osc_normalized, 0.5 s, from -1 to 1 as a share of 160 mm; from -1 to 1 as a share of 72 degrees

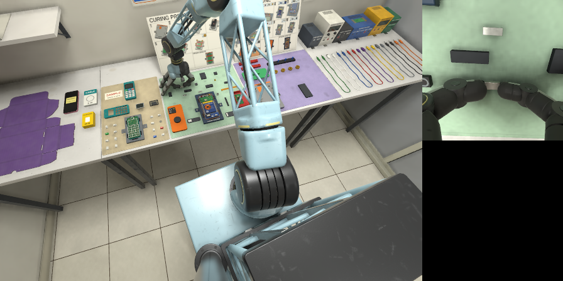R 789 29 5, 0 1 -100, 12 99 1, 13, tips 0 -20 158, 30 116 164, 0 16 160, -30 116 164. Base. Camera -2 178 831, 42 -18 -89, -39 -92 0

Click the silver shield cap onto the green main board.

[-0.229, -0.183, 0.219, 0.000, 0.000, 0.000, 1.00, 0.000, 0.000, 0.000, 0.000, 0.000, 0.000, 0.000, 0.000, 0.000, 0.000, -0.013, 0.009, 0.000, 0.000, 0.000]
